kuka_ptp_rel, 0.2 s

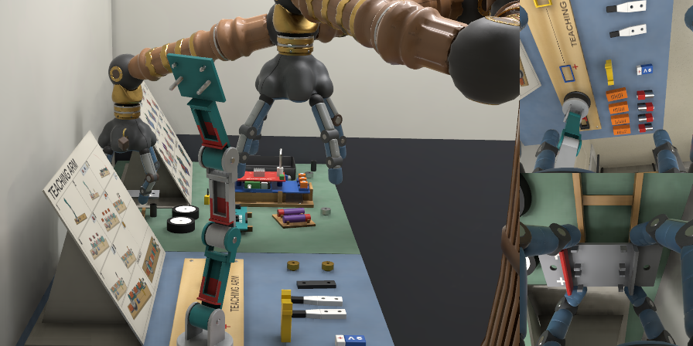R joints -33 87 110 62 -96 -71 11, 847 -171 66, 1 1 -100, 77 -64 0, 79, tips 0 -50 178, 49 -2 178, -3 49 177, -50 2 178. L joints 75 88 -80 135 95 -98 99, 480 332 287, 0 0 -100, -78 -63 0, 195, tips 0 110 179, 110 0 179, 0 -110 179, -110 0 179. Torso joints 390. Base. Camera 506 1751 652, 2 -96 -27, -100 -2 2

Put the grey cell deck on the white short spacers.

R: PTP_REL {A1 -5.92, A2 3.39, A3 0.69, A4 10.84, A5 0.30, A6 0.67, A7 -4.12}
R: GRIP(63.9)
L: PTP_REL {A1 0.06, A2 0.29, A3 0.31, A4 0.00, A5 0.42, A6 0.00, A7 0.00}
SET_torso({t1 -2.8})
